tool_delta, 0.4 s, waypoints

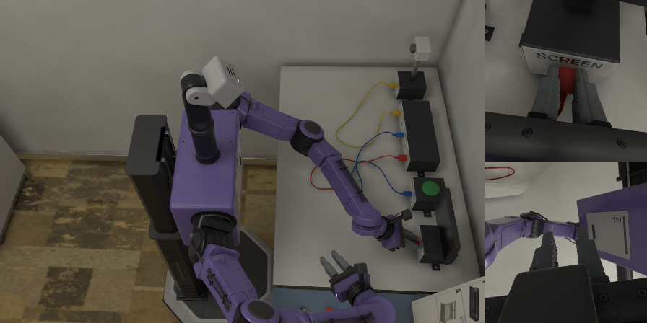R 164 1277 529, -44 34 83, -89 1 -46, 26. L 443 1418 637, 77 63 -5, -6 0 -100, 20. Base. Camera 2224, -5 83 56, 100 6 0

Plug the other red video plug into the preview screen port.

R502498499500500500500 L501499502500502500480
